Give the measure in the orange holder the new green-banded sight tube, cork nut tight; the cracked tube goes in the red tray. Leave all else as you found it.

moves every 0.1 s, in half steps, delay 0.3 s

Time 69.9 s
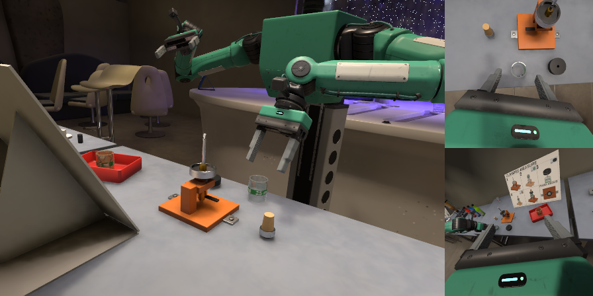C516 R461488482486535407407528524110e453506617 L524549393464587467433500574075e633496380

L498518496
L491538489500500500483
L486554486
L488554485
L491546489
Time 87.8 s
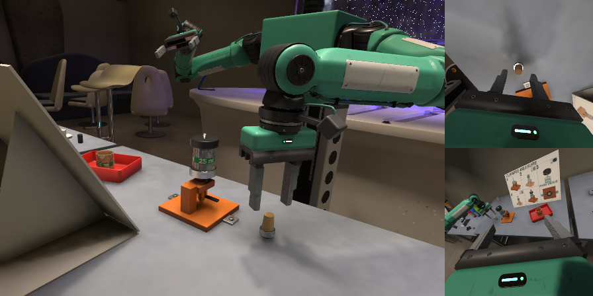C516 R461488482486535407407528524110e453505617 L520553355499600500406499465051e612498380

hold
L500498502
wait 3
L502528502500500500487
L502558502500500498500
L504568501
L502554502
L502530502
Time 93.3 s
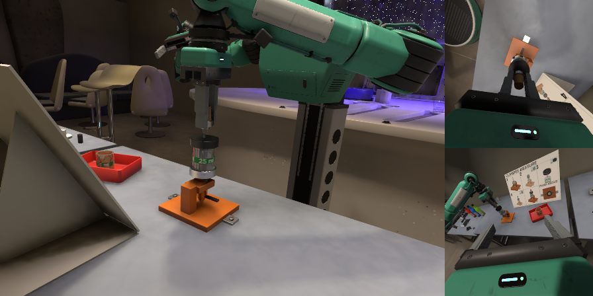C516 R461488482486535407407528524110e453505617 L491525376500600500460500409025e584491384

L502508500
hold
hold
hold
L502502500500542500500
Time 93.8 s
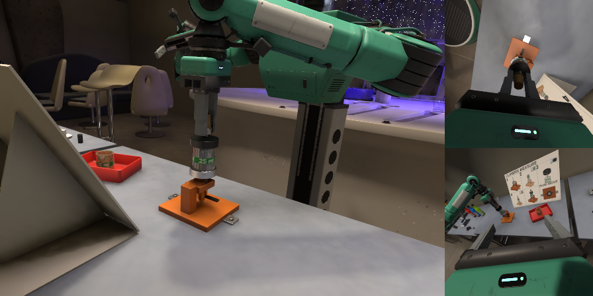C516 R461488482486535407407528524110e453505617 L491528376500600500460500409025e584493384

L502502500500586500500
L502502500500606502500
L504502499500608502500
L504502499500610502500
L504502499500610500500
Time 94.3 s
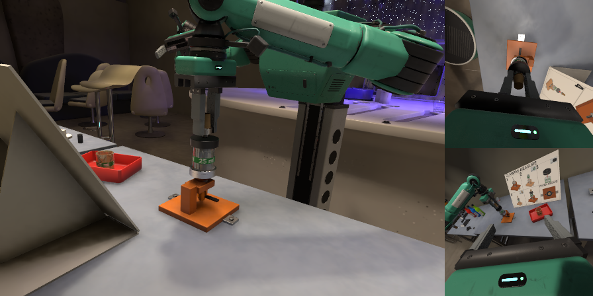C516 R461488482486535407407528524110e453505617 L491528376500600500428500430025e584492384

L504502501500612500500
L504502501500610502500
L504502501502610502500
L504502501502610500500
L504502501500612500500
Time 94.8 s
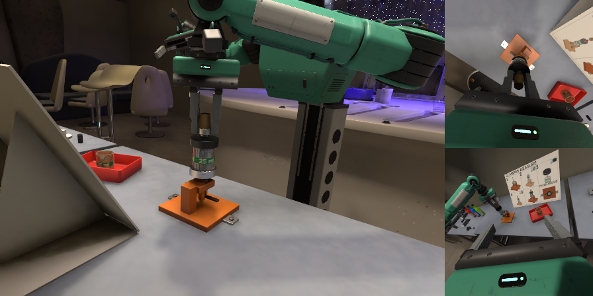C516 R461488482486535407407528524110e453505617 L491528376500600500402500521025e584489383

L504502499500610502500
L506502499500610502500
L506502499500610502500
L506502499502610500500
L506502499502610500500
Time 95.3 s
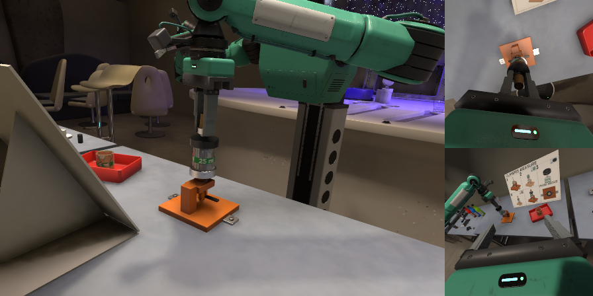C516 R461488482486535407407528524110e453505617 L491528376500600500472500596025e585487383

L506502499500610500500
L506502499500610502500
L506502497502610502500
L506502497502610500500
L504502498500610500500
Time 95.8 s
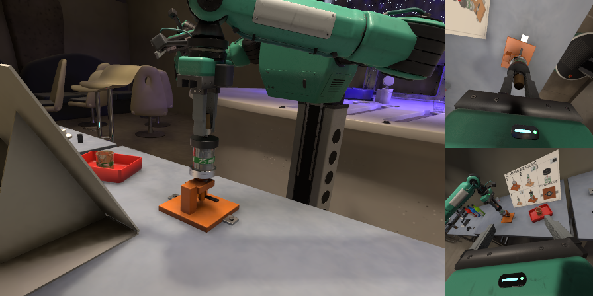C516 R461488482486535407407528524110e453505617 L491528376500600499556501583025e585485382

L504502498500610500500
L504502498500610500500
L504502498500610502500
L504502498500610502500
L504502498500610502500
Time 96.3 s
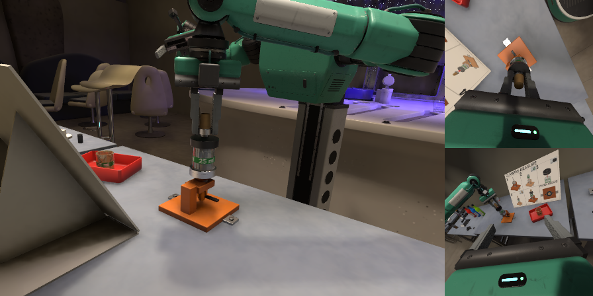C516 R461488482486535407407528524110e453505617 L491528376500600500600500490025e585484382

L504502498500610502500
L504502499500606502500
L504502499500578502500
L504502499500546502510
L504502499500522502507
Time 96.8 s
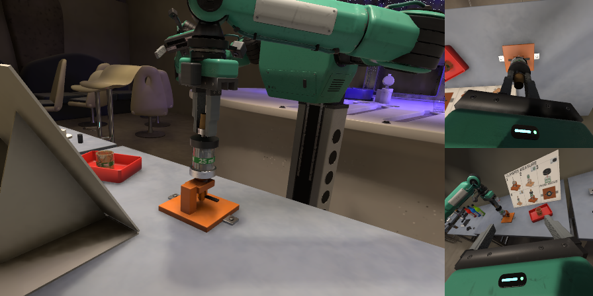C516 R461488482486535407407528524110e453505617 L491528376501600500549500413025e585482382

L504500499
hold
L502496502500492500500
L502498502500454500500
L502498502500414498500
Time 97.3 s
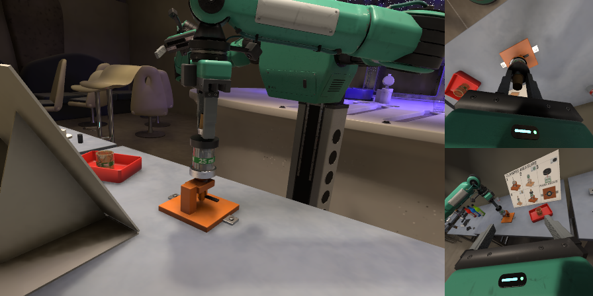C516 R461488482486535407407528524110e453505617 L492529376500600500528500404032e586482382

L502498500500392498500
L500498500500386498500
L502500502500386500500
L502500502500386500500
L504498501500386498500
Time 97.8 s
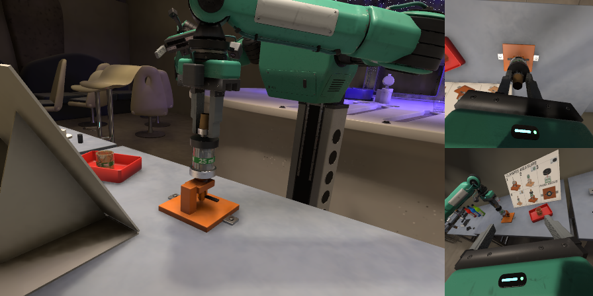C516 R461488482486535407407528524110e453505617 L492529376500600500578500438032e586483382

L502498502500388498500
L502498502500388498500
L502498500500386498500
L502498500498386498500
L502500502498386500500
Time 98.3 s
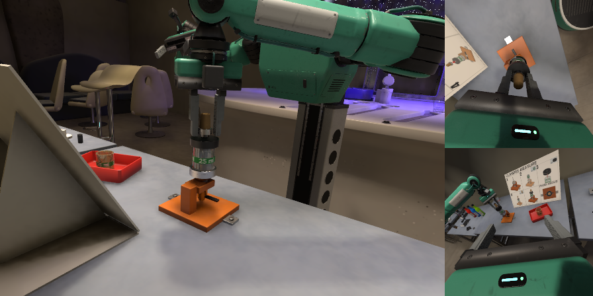C516 R461488482486535407407528524110e453505617 L492529376500600500590499544032e586485382

L502500502498386500500
L502498500500386500500
L502498502500386498500
L502500502500388498500
L502498502500386498500
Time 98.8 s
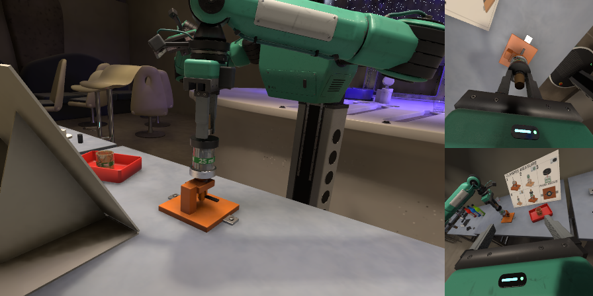C516 R461488482486535407407528524110e453505617 L492529376500600500519500598032e586486382

L502498500500386498500
L502498500500386498500
L502500502498386498500
L502498502498388498500
L502498502500388500500
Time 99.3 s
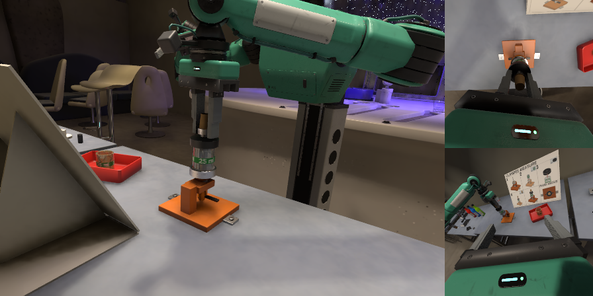C516 R461488482486535407407528524110e453505617 L491529376500600500426500568032e585488383

L504498499500386500500
L504500499500386498500
L502500502500388498500
L502500502500394498500
L502498502500432498500
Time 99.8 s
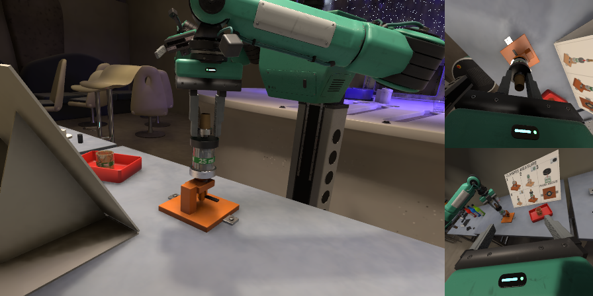C516 R461488482486535407407528524110e453505617 L492529376500600500407500463032e585491383

L502498502500474500500
hold
L502498500500500500490
hold
hold
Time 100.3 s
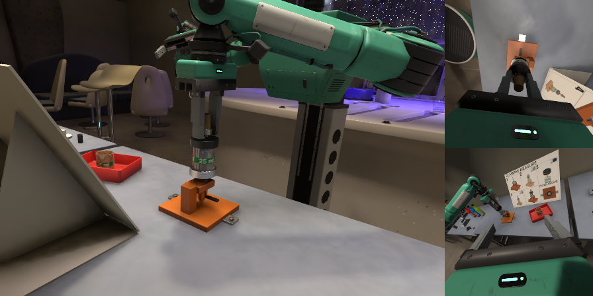C516 R461488482486535407407528524110e453505617 L492529376500600500437500422032e584492384

hold
L502498502500500500495
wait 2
L502498502500546500500
L502498502500590502500
L502498502500610502500
L502498504500612502500
L502498504500612502500
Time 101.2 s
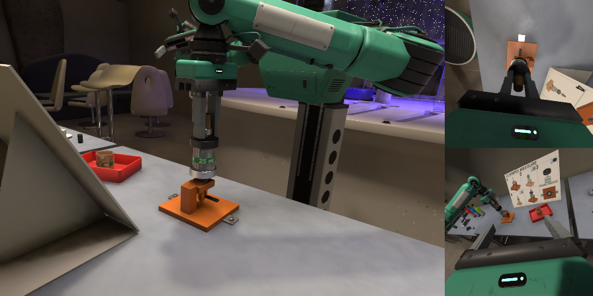C516 R461488482486535407407528524110e453505617 L491529376500600500422500437025e584491383

L504498503500614502500
L504498503500612502500
L506496503502614502500
L506496503502614502500
L508496503502612502500
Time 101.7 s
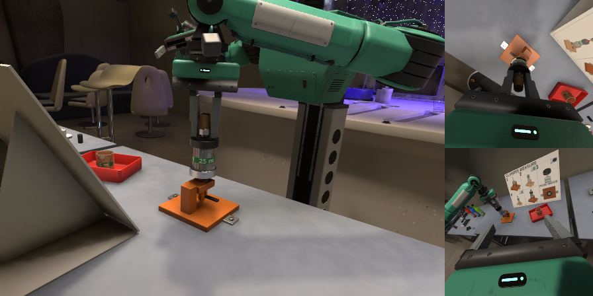C516 R461488482486535407407528524110e453505617 L491529375500600500402500521025e585489383

L508498503500612502500
L508498501500612500500
L510498501502612500500
L510498501502612500500
L510498499500612500500
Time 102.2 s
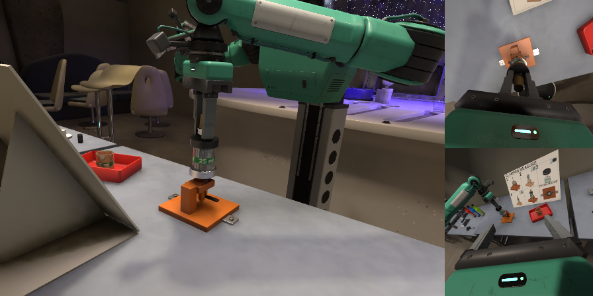C516 R461488482486535407407528524110e453505617 L490529376499600500475500597025e585487382

L510498499500612500500
L510498497500614500500
L510498497500612500500
L507498495500612500500
L507498495500612500500
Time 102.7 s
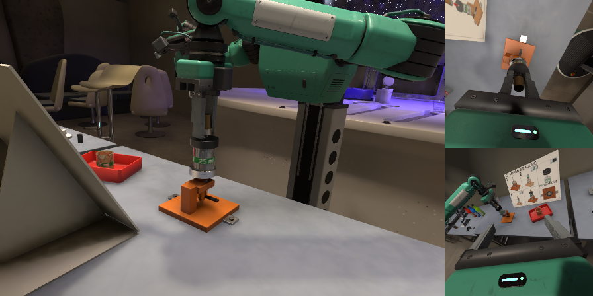C516 R461488482486535407407528524110e453505617 L491530376500600500560500580025e585485382

L507498495500612502500
L505498493500612502500
L505498493500612502500
L503498494500612502500
L503498494500612502500
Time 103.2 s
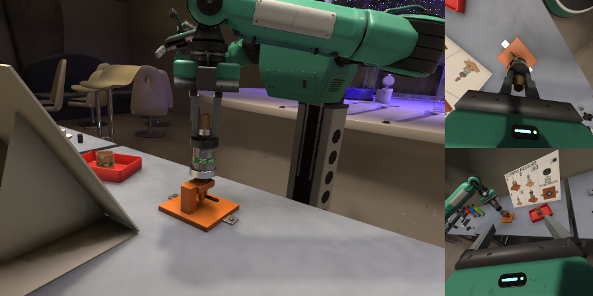C516 R461488482486535407407528524110e453505617 L491530377500600500598500482025e586484382

L503498496500606502500
L501498496501578504500
L501496496501546504510
L501496496498520502507
hold
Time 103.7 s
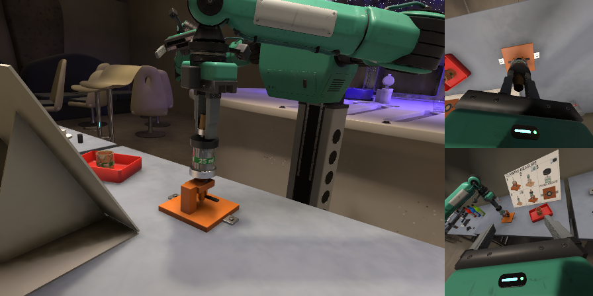C516 R461488482486535407407528524110e453505617 L492530376501600500541500409025e586483382

L502498502500502500500
L502498502500494500500
L502498502500456500500
L502498502500414500500
L502498502500390500500
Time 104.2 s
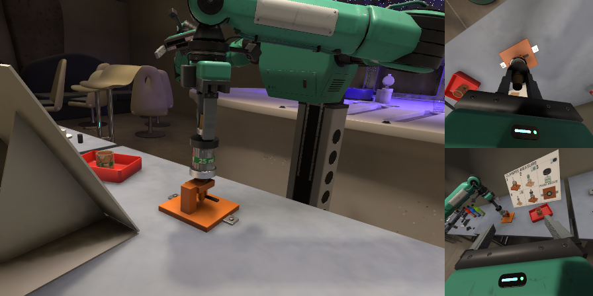C516 R461488482486535407407528524110e453505617 L492529376500600500528500404032e586482382

L502498500500386500500
L502498500500386498500
L502498502500388498500
L502498502500388500500
L504498501500386500500
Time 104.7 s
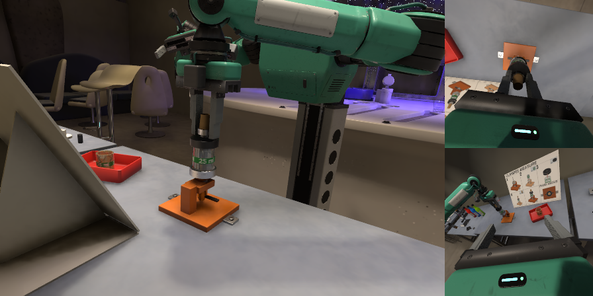C516 R461488482486535407407528524110e453505617 L491529376500600500589500454032e586483382

L504498499500386498500
L502496502500386498500
L500496502500386498500
L502498502498386498500
L502498500498388498500
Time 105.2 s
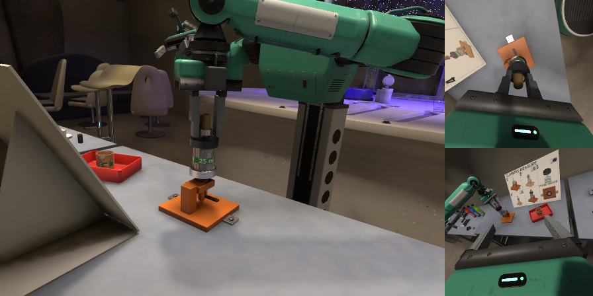C516 R461488482486535407407528524110e453505617 L492529376500600500586500552032e586485382

L502498500500388500500
L502498502500388500500
L504498501500388498500
L502498502498388498500
L502496500498386498500
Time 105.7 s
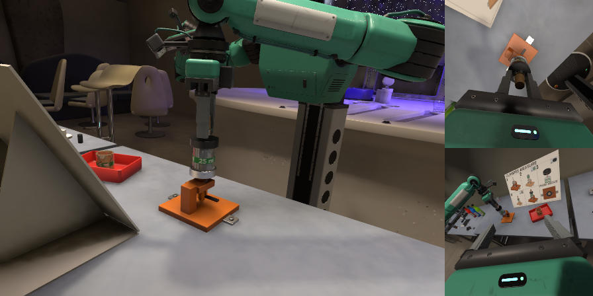C516 R461488482486535407407528524110e453505617 L491529376500600500501500600032e585487382

L502498502500386500500
L502498502500388500500
L502498500500388498500
L502496500500386498500
L502498502500388498500
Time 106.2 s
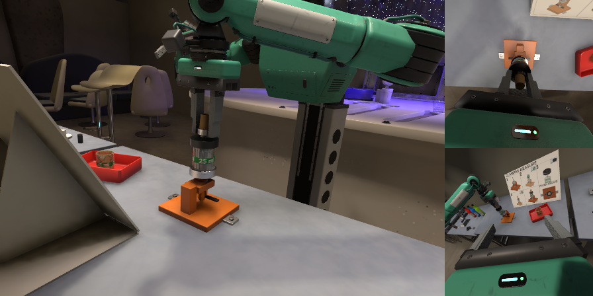C516 R461488482486535407407528524110e453505617 L492529376500600500415500553032e585489383

L502498502500388498500
L502498502500386498500
L504498499498394498500
L502498502498434498500
L502498502500474500500
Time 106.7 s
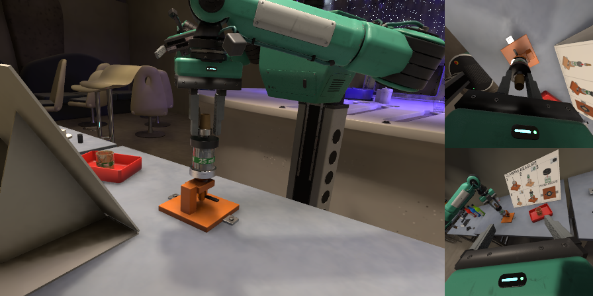C516 R461488482486535407407528524110e453505617 L491529376500600500406500466032e585490383

hold
L502498500500500500490
hold
hold
hold
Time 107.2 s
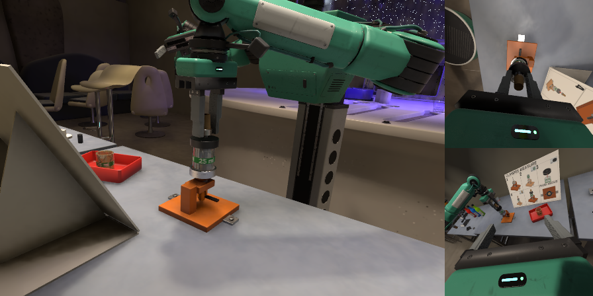C516 R461488482486535407407528524110e453505617 L492529376500600500435500424030e584492383

L502498502500500500496
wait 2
L502498502500544502500
L502498502500588502500
L502498502500610502500
L502498504500612502500
L504498503502612502500
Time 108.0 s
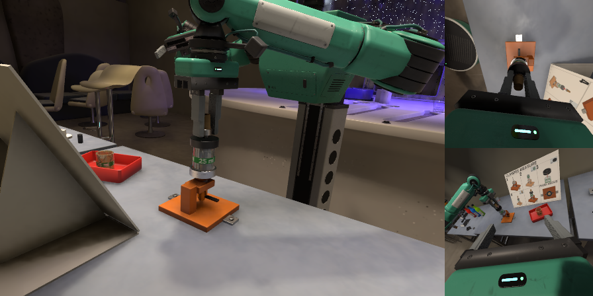C516 R461488482486535407407528524110e453505617 L491529376500600500421500439025e584491383

L504498503502612502500
L506498503500612502500
L506498503500612502500
L506498503500612500500
L508498503502614500500
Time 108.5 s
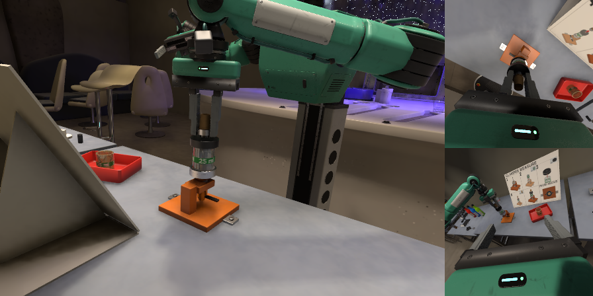C516 R461488482486535407407528524110e453505617 L491529375500600500406500533025e585489383

L508498503502612500500
L510498501502612500500
L510498501500612500500
L510498501500612500500
L510498499500610500500
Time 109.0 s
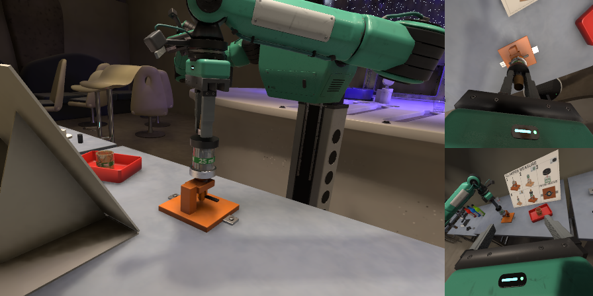C516 R461488482486535407407528524110e453505617 L490529376500600500477500597025e585487382

L510498499502610500500
L510498497500612500500
L510498497500612500500
L509498495500612500500
L507498495500612500500
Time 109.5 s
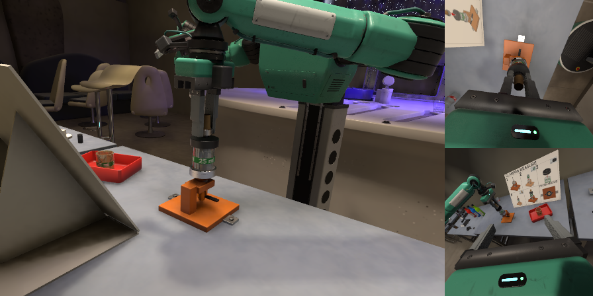C516 R461488482486535407407528524110e453505617 L491529377499600500569500572025e585485382

L507498495500612500500
L505498493500610502500
L505498493500612502500
L505498493498612502500
L503498494498610502500
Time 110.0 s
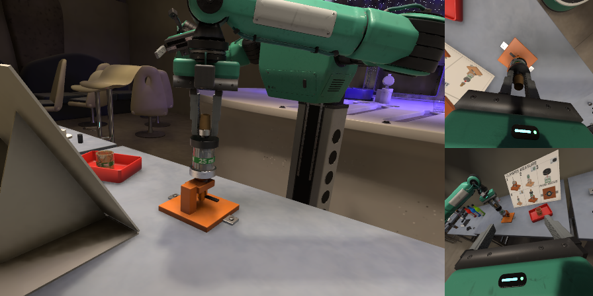C516 R461488482486535407407528524110e453505617 L491529377500600501596500471025e586483382

L503498496500604502500
L501498496500580502500
L501498496500548502510
L501498496500520502507
L502498498500506502500
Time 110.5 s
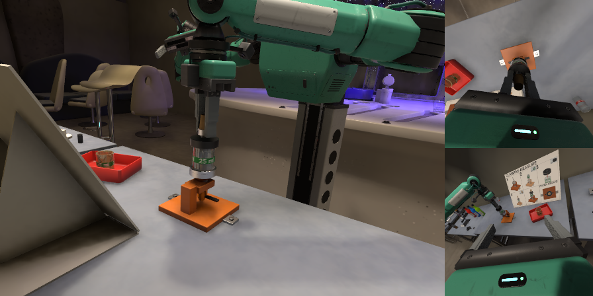C516 R461488482486535407407528524110e453505617 L492529376501600500541500409025e586482382

hold
L502496502500492500500
L502498502500456500500
L502498502500414500500
L504498501498392498500
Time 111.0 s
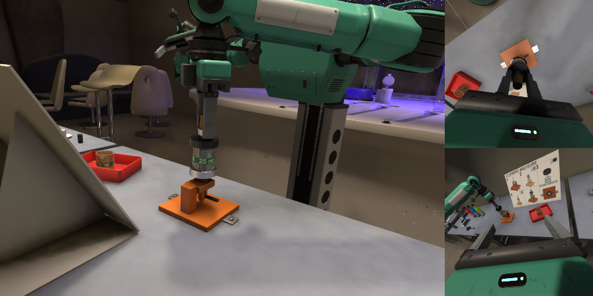C516 R461488482486535407407528524110e453505617 L492529376500600500530500405032e586482382

L502498500500388498500
L502498502500388500500
L502498502500386500500
L502498502500388498500
L502500502500388498500
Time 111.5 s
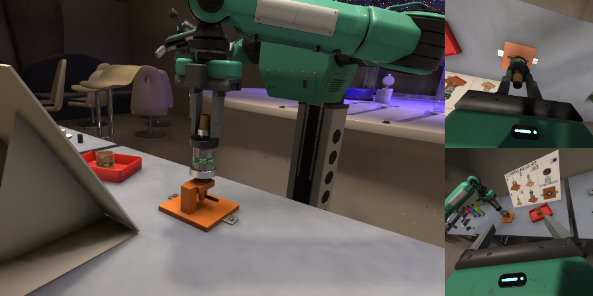C516 R461488482486535407407528524110e453505617 L492529376500600500593500463032e586483382

L502500502500388498500
L502498500500388500500
L502496500498388500500
L504498499498388498500
L502498502500386498500
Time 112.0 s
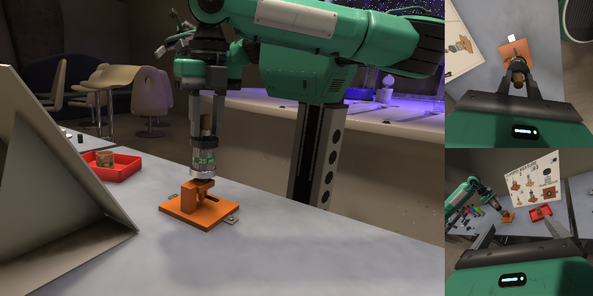C516 R461488482486535407407528524110e453505617 L492529376500600500586499551032e586485382

L502498502500386500500
L502498502500388500500
L502500500500388498500
L502500502500388498500
L502498502500386498500
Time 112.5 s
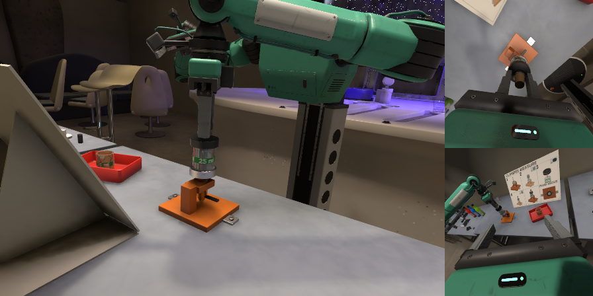C516 R461488482486535407407528524110e453505617 L492529376500600500492500600032e586487382

L502498500500386498500
L502498500500388498500
L502498502498388498500
L502498502498388498500
L502498502500388498500
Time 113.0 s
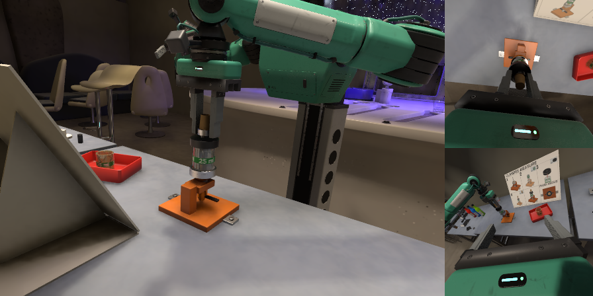C516 R461488482486535407407528524110e453505617 L491529376500600501416500555032e585488383

L502498500500386500500
L502498500500388500500
L504500501500396498500
L502500502500432498500
L502498502
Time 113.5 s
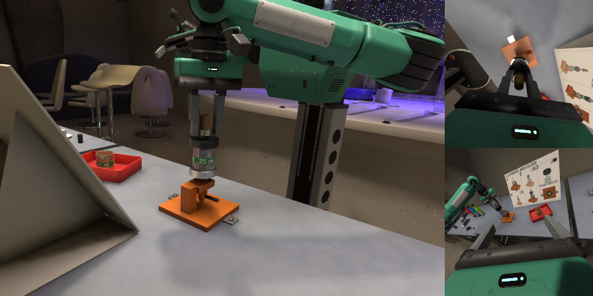C516 R461488482486535407407528524110e453505617 L491529376500600500409500458032e585490383

hold
L502498502500500500490
hold
L502498502
hold
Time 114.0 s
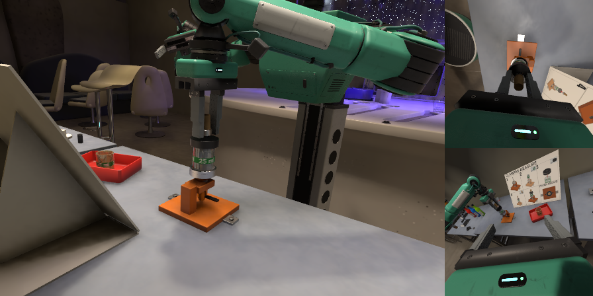C516 R461488482486535407407528524110e453505617 L492529376500600500433500426025e584492383

L502498502500500500496
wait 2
L502498502500544500500
L502498502500590502500
L502498502500610502500
L504498503500612502500
L504498503500612502500
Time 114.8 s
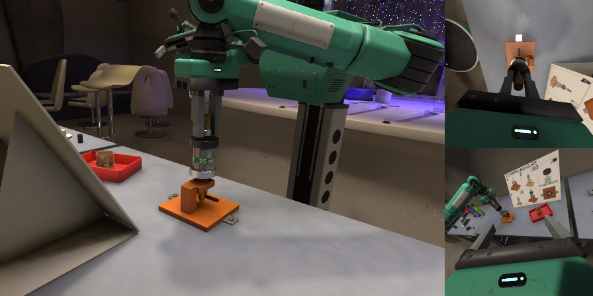C516 R461488482486535407407528524110e453505617 L491529376500600500414500449025e584491383

L504498503500612502500
L506498503502612502500
L506498503502612500500
L508498503500612500500
L508498503500612502500
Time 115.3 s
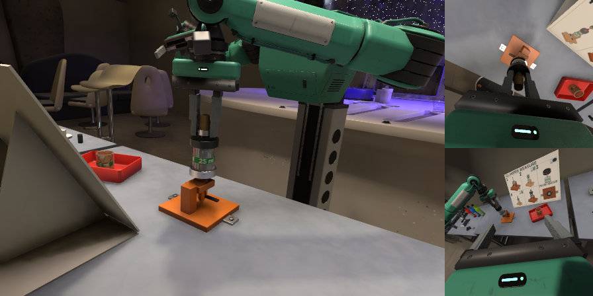C516 R461488482486535407407528524110e453505617 L491529376500600500410500544025e585488383

L508498503502610500500
L510498501502612500500
L510498501502612500500
L510498501500612500500
L510498499500610500500
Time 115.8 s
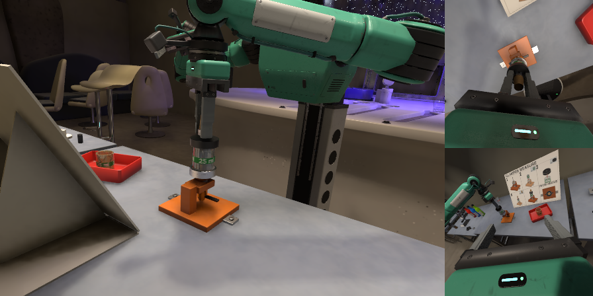C516 R461488482486535407407528524110e453505617 L490529376499600500488500599025e585486382

L510498499500610500500
L510498497500612500500
L510498497500612500500
L509498495500610500500
L507498495500610500500
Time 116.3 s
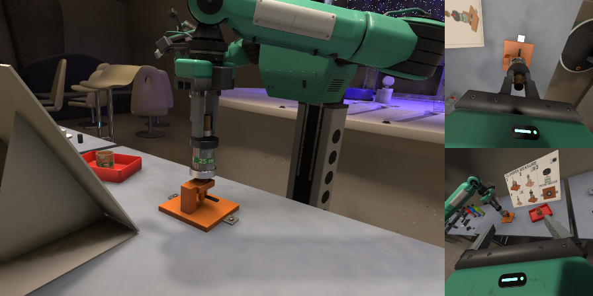C516 R461488482486535407407528524110e453505617 L491529377499600500577500564025e586485382

L507498495500612500500
L507498495498612502500
L505498493500612502500
L505498493500610502500
L503498496500610502500
